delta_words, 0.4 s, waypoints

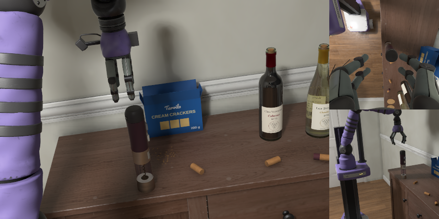R -146 405 918, 0 100 0, -9 0 100, 69, tips 19 -43 146, 18 42 147, -18 43 147, -18 -42 147. Camera 735, -5 46 89, 99 11 0

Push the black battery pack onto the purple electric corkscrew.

done
